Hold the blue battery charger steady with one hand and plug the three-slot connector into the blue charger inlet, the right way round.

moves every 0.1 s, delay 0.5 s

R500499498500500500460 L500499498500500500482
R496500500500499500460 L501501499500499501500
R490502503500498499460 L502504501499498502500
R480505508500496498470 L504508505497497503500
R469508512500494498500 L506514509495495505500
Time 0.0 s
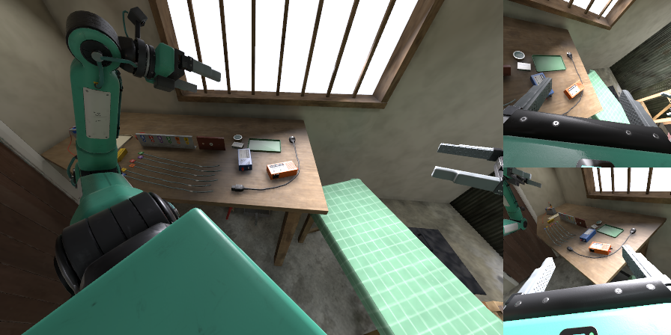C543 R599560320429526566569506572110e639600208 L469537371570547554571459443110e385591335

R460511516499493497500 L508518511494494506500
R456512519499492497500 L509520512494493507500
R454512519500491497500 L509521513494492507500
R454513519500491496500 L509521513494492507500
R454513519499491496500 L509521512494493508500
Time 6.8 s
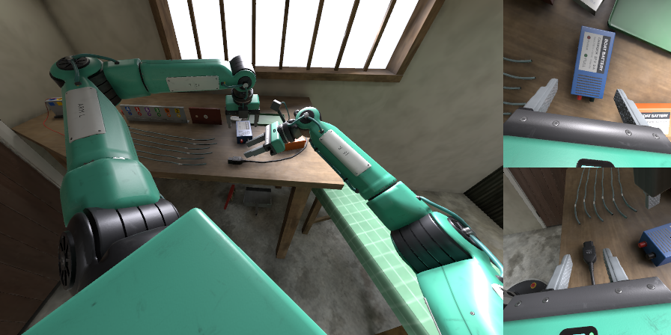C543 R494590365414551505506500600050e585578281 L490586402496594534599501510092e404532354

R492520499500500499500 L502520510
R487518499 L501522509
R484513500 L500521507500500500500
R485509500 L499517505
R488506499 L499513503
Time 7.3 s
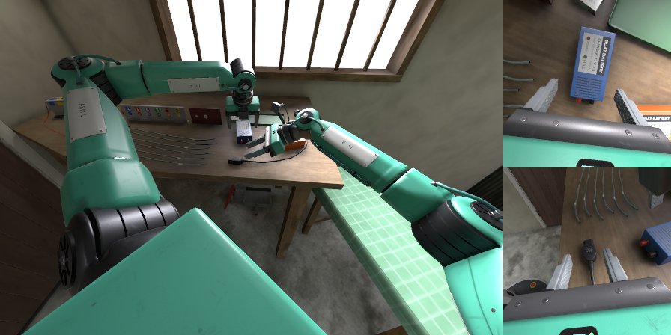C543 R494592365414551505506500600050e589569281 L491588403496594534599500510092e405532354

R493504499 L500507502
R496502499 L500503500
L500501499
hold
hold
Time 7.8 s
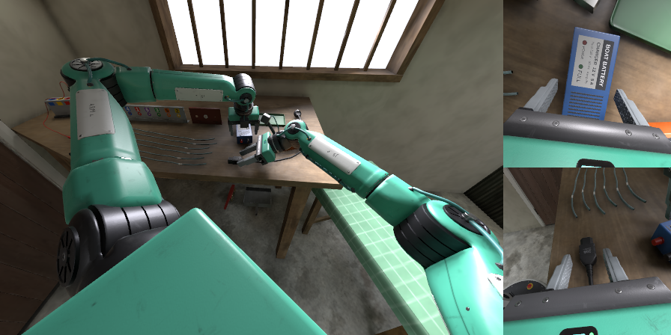C543 R487601366415552505506500600050e583574282 L491600408497594534600500509092e407534356

R500499498500500500460 L500498499500500500460
R500499498500500500460 L500498499500500500460
R500499499500500500460 L500498499500500500460
L500499498500500500460
L500499498500500500490
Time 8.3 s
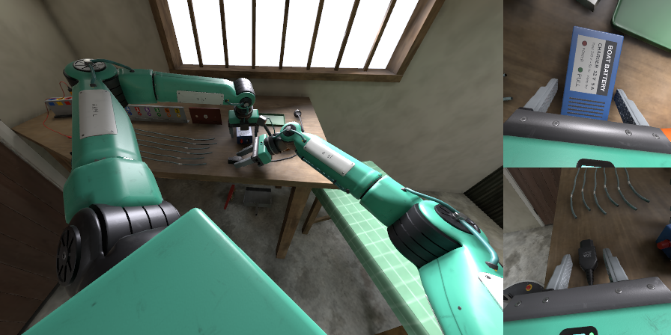C543 R485602366415552505506500600050e582574283 L491602409497594534600500509092e407534356

L500499498500500500490
L500499499500500500490
R500498498 L500496499
R500496498 L500492499
R500494499 L500486499501503500500
R501492498500501500500 L500483498501507500500
R501492499500502500500 L500484498501512500500
R502494500501503500500 L500488498501516500500e491509497
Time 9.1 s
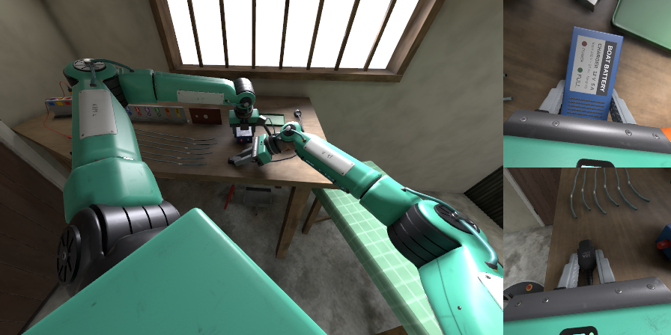C543 R485602366415552505506500600027e581574283 L491602409497594534600500509065e407534356

R503496501501505500500 L500492499500518500500
R505498502500506501500 L499495499500518500500
R505499502500506501500 L499495498501518499500
R505499502500507500500 L499496498501519499500
R504498502500507500500 L499497498500519500500
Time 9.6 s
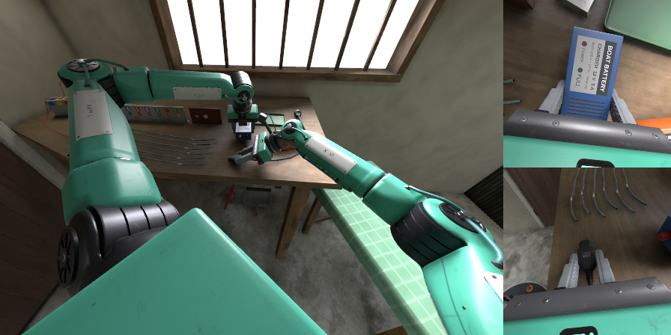C543 R485600366415552507508500600027e582573283 L491597409500594534600500499065e405534355

R506498503500506500500 L499497498500518500500
R506498502500506500500 L499498498501518500500
R505498502500507500500 L499498498501519500500
R504498502500507500500 L499498498500519500500
R506499502500507500500 L499498497500518499500
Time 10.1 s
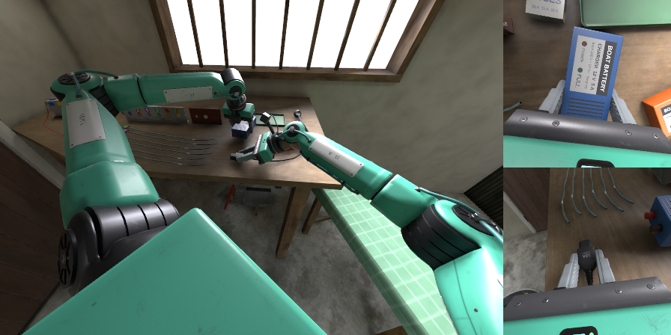C543 R487600368416552516519500598027e587572281 L490595409513594532593500464065e399541352

R505499502500506500500 L498498497500518499500
R505498502501506500500 L498498498501519500500
R505498502501507500500 L498498498501519500500
R506499502500507500500 L499498497500518500500
R505498502500506500500 L499497497500518500500
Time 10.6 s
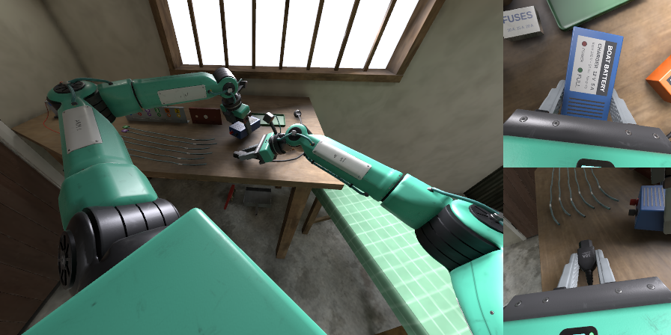C543 R490599370419552527532500595027e592569280 L490596409524594525573500431065e395545350

R505498503500506500500 L498497497500519500500e502503502
R505498503500507500500 L497498497500519499500
R505499502500507500500 L498499497500518499500
R505499501500507500500 L498498498501518500500
R506498502500506500500 L498498497501519500500
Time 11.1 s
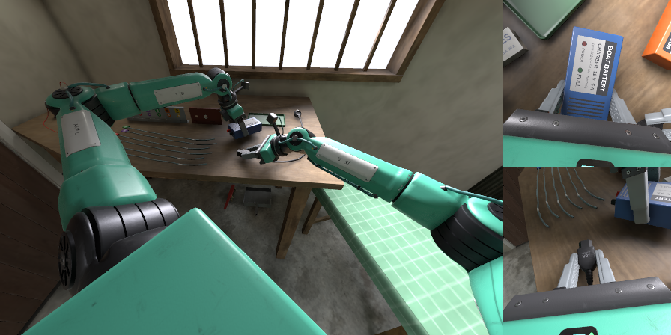C543 R493599372423552537543500590027e595565279 L489596408530594516547500412065e394547349

R506498502500506500500 L497498497500519500500
R506499502500507500500 L497498497500518500500
R505499502500507500500 L497498498500518500500
R505498502500507500500 L497498497500519499500
R505498502500507500500 L497498497500519499500
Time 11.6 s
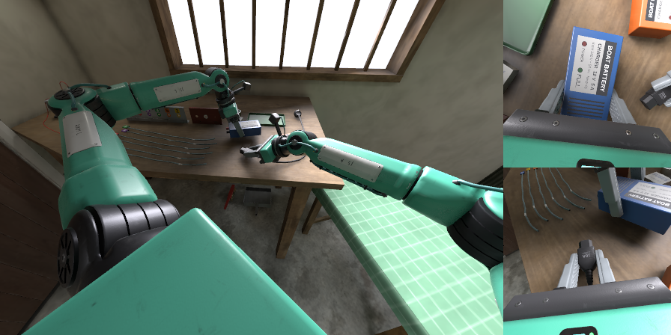C543 R496599375428552546554500584027e596559278 L488596407534594504513500401065e394547350

R505498502500507500500 L497498497500518500500
R505498501500506500500 L497498498500518500500
R505499501500506499500 L497500498500519500500
R505499502500507499500 L497502497500519500500
R505498502500507500500 L496503497500518500500e509499506
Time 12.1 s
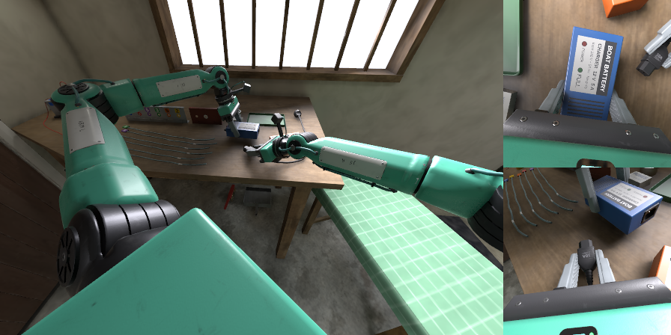C543 R499599377434552554564500577027e596549278 L486596407534594492477500403065e396545351

R505499501500506500500 L496504497500518499500
R505500501500506500500 L496505498500518499500
R503500502500504500500 L497505498500515500500
R501500501500502500500 L498505498500510500500
R501501500500502500500 L500504498500506500500e507494503
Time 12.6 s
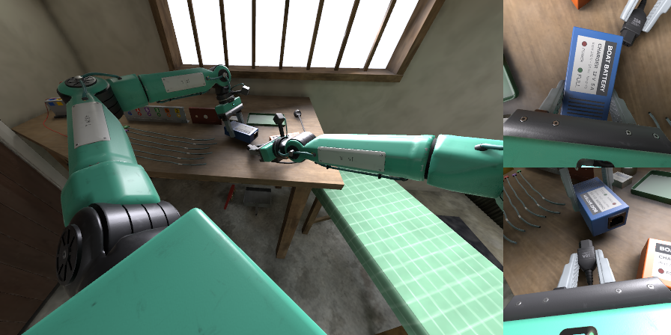C543 R501599379442552562573500568027e589533277 L485598406528594480444499417065e400542353

R499501499 L500502498e505494502
R498500499 L499500499e503496501
hold
hold
R501499500
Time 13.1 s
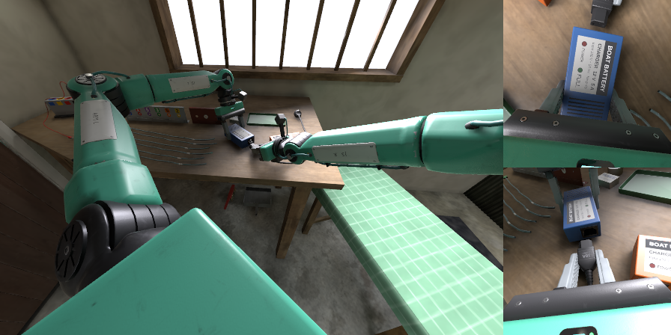C543 R504600381447552567578500562027e580522277 L483601405522594473423500437065e404542356

R501498501
R500497503500499499500
R500497504499499499500
R500498504
R499499502
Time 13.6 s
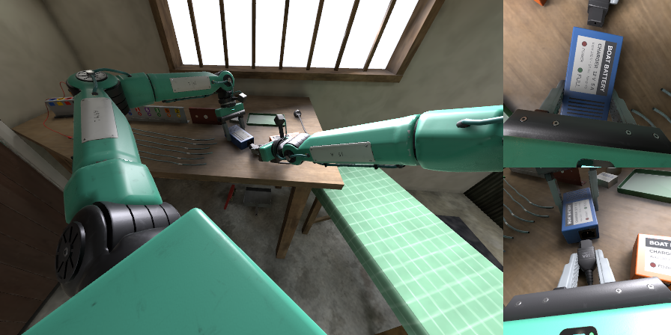C543 R503600381448552567579500561027e577521278 L483603406521594473421500439065e404540356

R498498501
R498498501
R499499500
hold
hold
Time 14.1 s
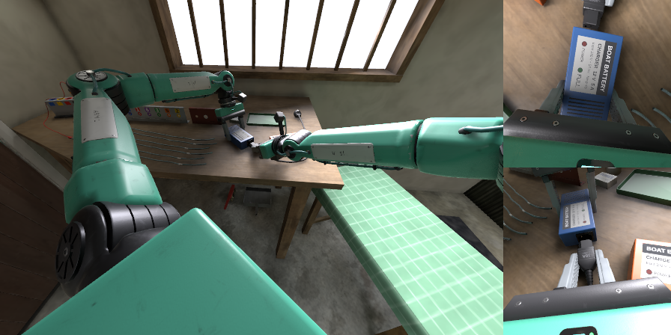C543 R503600383447553566578500562027e581527279 L483602406521594473421500439065e404540356

hold
R499499499501500500500
R498499500
R497499501501500501500
R496498503
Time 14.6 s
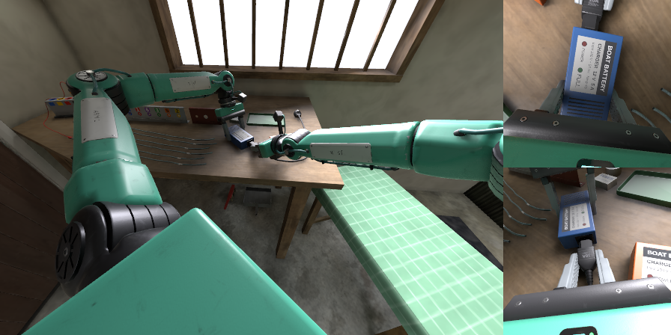C543 R503600384447553566578500562027e581528279 L483603406521594473421500439065e404540356

R496498504501501500500 L500499498
R496499504 L501499497
R496499503 L501499496
R496498503501500501500 L502499495499501499500
R495498505 L503499494
R495498505 L504499494498501499500
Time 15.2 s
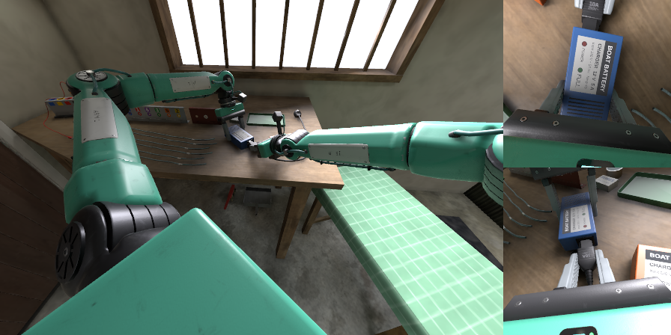C543 R502600386447552567578500562027e580529280 L483602406521594473421500439065e404540356

R494498506 L504499492
R493498507502500501500 L505499491498502499500
R492498507
R493498506 L505499491
hold
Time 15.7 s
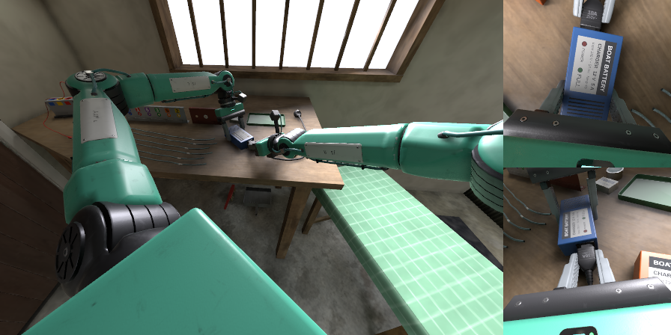C543 R500600387447552567579500562027e579531281 L483603406521594473421500438065e404540356

R494498505
hold
hold
R495498504 L505499492
R496498503 L504499494
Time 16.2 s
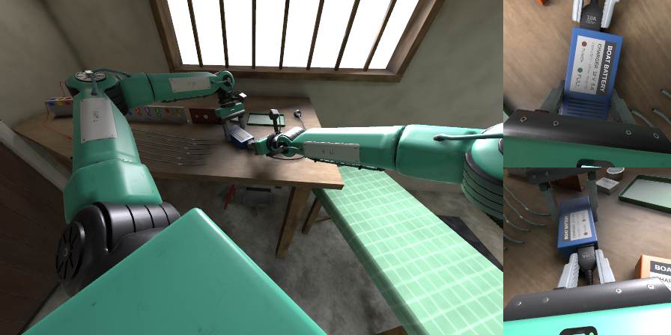C543 R500600388447552567578500562027e579532281 L483603405522594473422500438065e404540356

R497498501501501501500 L502499496
R499498499 L500499498499501500500
R500498497501500500500 L499500499
R501498496 L498500500500500500500
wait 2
R500499498500500500500 L500498499500500500500
hold
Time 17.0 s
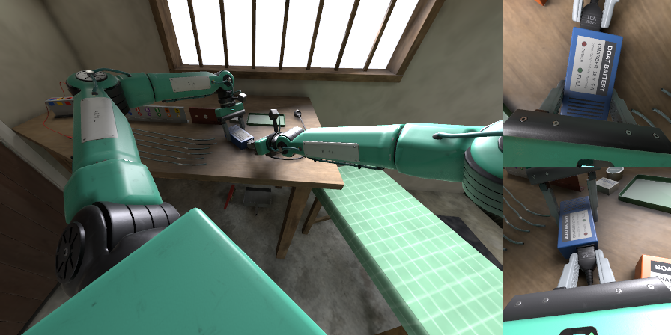C543 R500600388448552567579500562027e578531281 L483603405521594473421500438065e405540356

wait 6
R500499498500500500523 L500499499500500500527
hold
R501498497 L499500499500500501500
hold
L500499498
